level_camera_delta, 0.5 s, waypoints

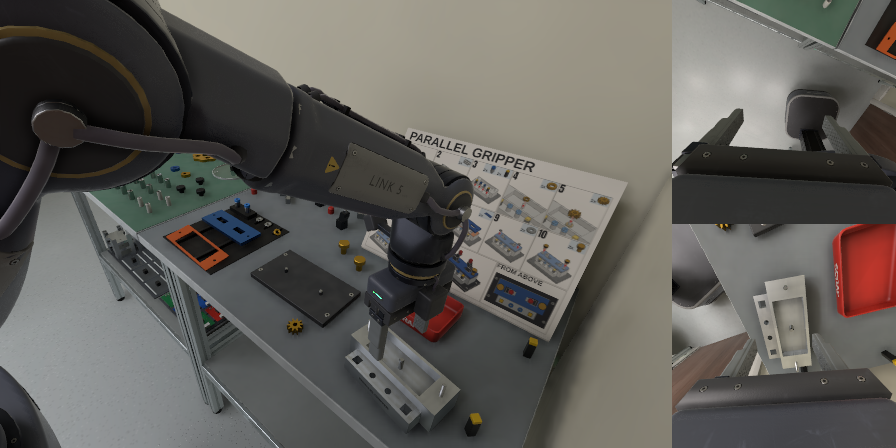R 104 390 328, -1 100 0, 82 1 57, 76. L -651 264 671, 0 100 0, 91 0 -41, 110. Base. Camera 494, 2 53 85, 100 -4 0

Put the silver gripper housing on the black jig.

R512510504500492500500 L499500500
